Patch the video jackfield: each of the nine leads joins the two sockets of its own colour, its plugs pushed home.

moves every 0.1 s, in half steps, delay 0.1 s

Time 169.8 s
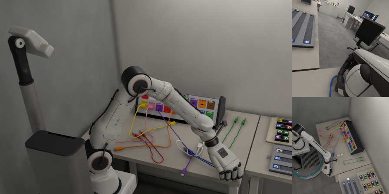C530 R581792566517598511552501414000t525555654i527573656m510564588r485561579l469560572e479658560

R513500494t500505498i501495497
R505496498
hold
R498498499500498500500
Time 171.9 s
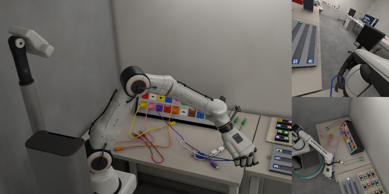C530 R594771565518598511553500415000t525556654i527573657m510564588r485561579l469560572e477656557

R511462504
R506474502
R502488501
hold
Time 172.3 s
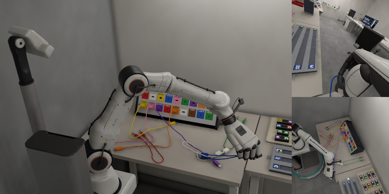C530 R597762566518598511553500415000t525556654i527573657m510564588r485561579l469560572e475655556

R498498499
hold
hold
hold
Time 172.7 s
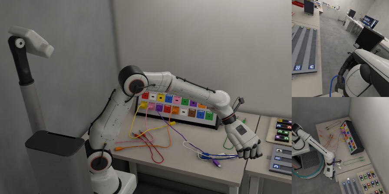C530 R597762566518598511553500415000t525556654i527573657m510564588r485561579l469560572e475655556

R497498501
R497498503
hold
hold
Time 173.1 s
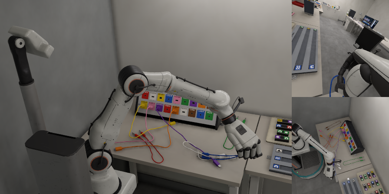C530 R597762566518598511553500415000t525556654i527573657m510564588r485561579l469560572e475655556

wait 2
R498492499
R497486501
R494470506
R492454510
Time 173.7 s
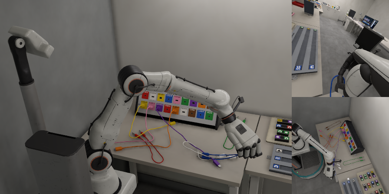C530 R597761566518598511553500415000t525555654i527573657m510564588r485561579l469560572e475654556

R488436515
R486424521
R480420527
R477422530t500506497i501493496
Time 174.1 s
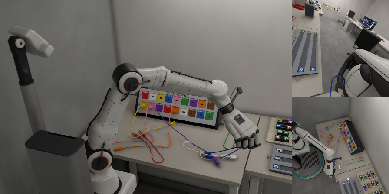C530 R595748569518598511553500415000t525555654i527573657m510564588r485561579l469560572e469652556

R472424532t501507497
R467426535t501508496i502491495
R463428538t501509496
R463430540t501510495i502490494
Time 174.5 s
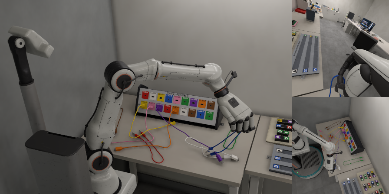C530 R589732576518598511553500415000t525556654i527573656m510564588r485561579l469560572e462648556

R463430540
R463432538
R465442534
R468448531
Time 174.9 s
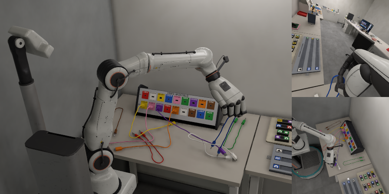C530 R581717585518598511553500415000t525556654i527573656m510564588r485561579l469560572e456646556

R478464522
R487476512
R494490506
R497494501
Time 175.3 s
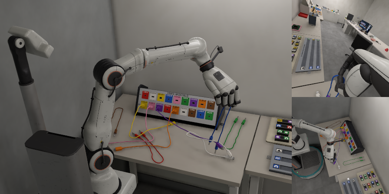C530 R576709590518598511553500415000t525556654i527572656m510564588r485561579l469560572e454646556

hold
hold
hold
hold
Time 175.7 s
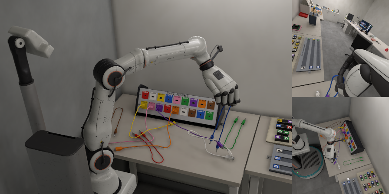C530 R576708590518598511553500415000t525556654i527572656m510564588r485561579l469560572e454646556

hold
hold
hold
hold
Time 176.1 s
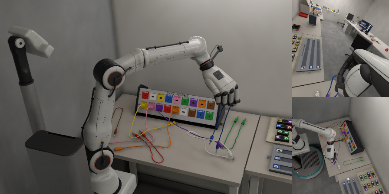C530 R576708590518598511553500415000t525556654i527572656m510564588r485561579l469560572e454646556

hold
hold
hold
hold
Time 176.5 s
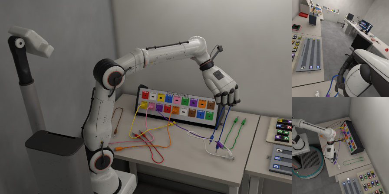C530 R576708590518598511553500415000t525556654i527572656m510564588r485561579l469560572e454646556

R496496499
R491496501
R478498503
R464502506
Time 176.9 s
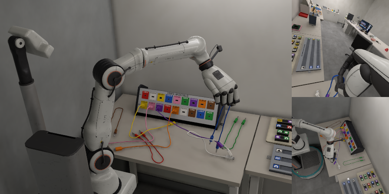C530 R574708590518598511553500415000t525556654i527572656m510564588r485561579l469560572e453646556

R445510511
R432518512
R423522513
R421522513
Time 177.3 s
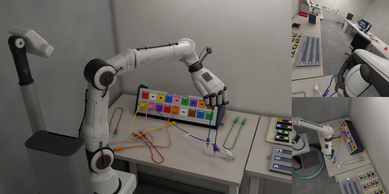C530 R560712593518598511553500415000t525556654i527572656m510564588r485561579l469560572e443643551

R419518512
R418512511
R419502512
R425492510
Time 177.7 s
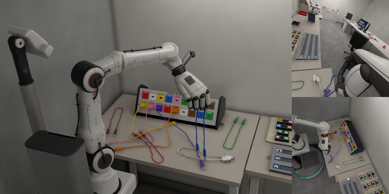C530 R544715595519598511553499415000t525556654i527572656m510564588r485561579l469560572e435642546

R429476509
R436462507
R447452505
R459454502
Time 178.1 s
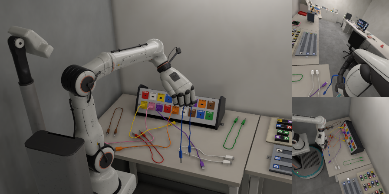C530 R529709597519598511553499415000t525556654i527572656m510564588r485561579l469560572e428642539

R472462501
R485476501
R496488501
hold
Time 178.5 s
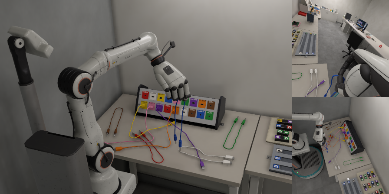C530 R524702597518598511553500415000t525556654i527572656m510564588r485561579l469560572e426642535

R500500500
hold
hold
hold
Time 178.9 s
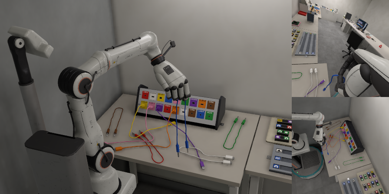C530 R524702597518598511553500415000t525556654i527572656m510564588r485561579l469560572e426642536

hold
R501500498
hold
hold
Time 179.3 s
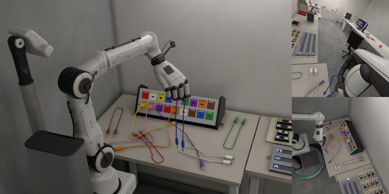C530 R524702597518598511553500415000t525556654i527572656m510564588r485561579l469560572e426642536

hold
hold
hold
hold
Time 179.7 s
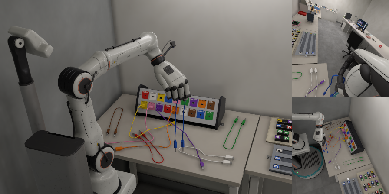C530 R524702597518598511553500415000t525556654i527572656m510564588r485561579l469560572e426642536

hold
hold
hold
hold
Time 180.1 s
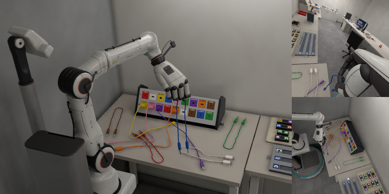C530 R524702597518598511553500415000t525556654i527572656m510564588r485561579l469560572e426642536

hold
hold
hold
hold
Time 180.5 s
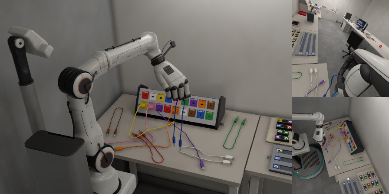C530 R524702597518598511553500415000t525556654i527572656m510564588r485561579l469560572e426642536

hold
hold
hold
hold
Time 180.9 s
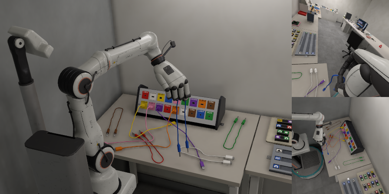C530 R524702597518598511553500415000t525556654i527572656m510564588r485561579l469560572e426642536

hold
hold
hold
hold
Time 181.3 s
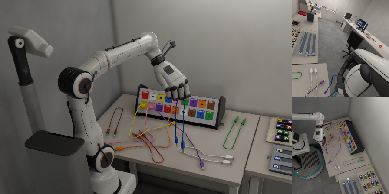C530 R524702597518598511553500415000t525556654i527572656m510564588r485561579l469560572e426642536

hold
hold
hold
hold
